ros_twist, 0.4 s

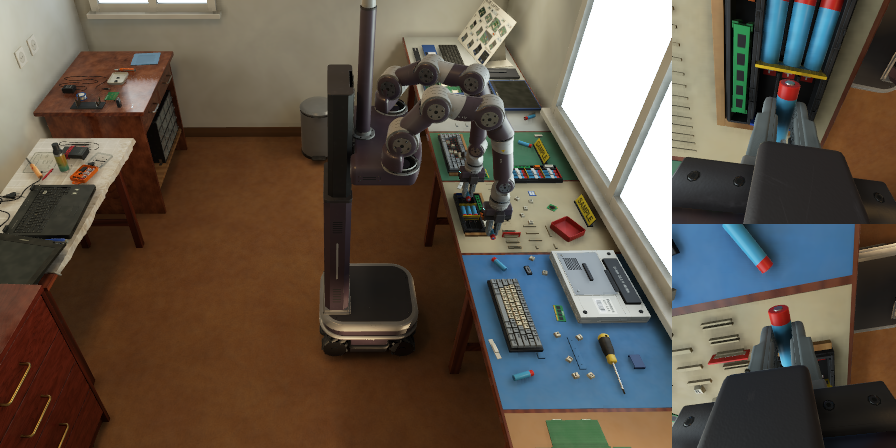R 410 -250 102, 1 0 -100, -100 -1 -1, 17. L 382 31 55, -1 0 -100, -100 -1 1, 17. Base. Camera -176 -1720 1435, 1 75 -66, 100 -1 0

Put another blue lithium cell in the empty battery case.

right_twist: {linear: {x: 0.002, y: 0.003, z: 0.000}, angular: {x: 0.00, y: 0.00, z: 0.00}}
right_gripper: {position: 0.000}
left_twist: {linear: {x: -0.003, y: -0.001, z: -0.014}, angular: {x: 0.00, y: 0.00, z: 0.00}}
left_gripper: {position: 0.000}
cmd_vel: {linear: {x: 0.000, y: 0.000}, angular: {z: 0.000}}
